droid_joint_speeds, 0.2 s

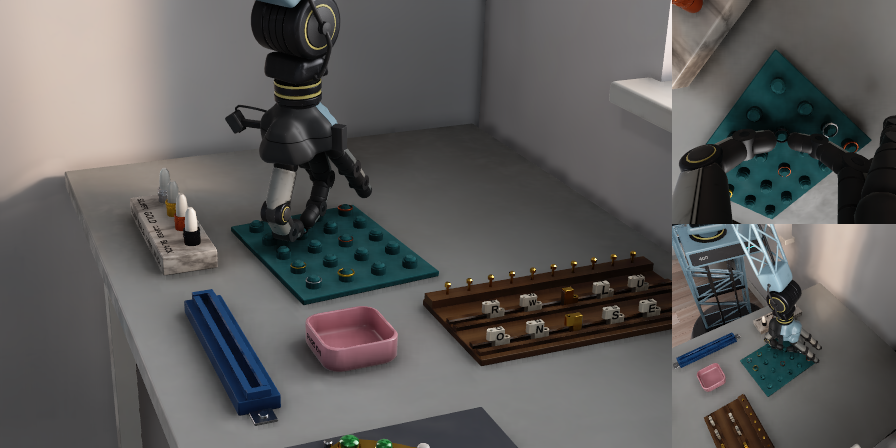R joints 4 40 18 119 -28 23 -15, 618 117 801, 3 3 -100, 63 78 4, 13, tips 0 -22 158, 30 124 157, 0 15 160, -30 124 157. Torso joints 484. Base. Camera 376 -1213 1390, 19 90 -40, 98 -21 0

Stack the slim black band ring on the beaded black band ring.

[0.01, -0.01, 0.01, 0.00, 0.01, 0.01, -0.01, 0.94, 0.000, 0.000, 0.000, 0.000, -0.010, 0.005, 0.000, 0.000, 0.000, 0.000, -0.011, 0.006, 0.000, 0.000, 0.000, 0.00]
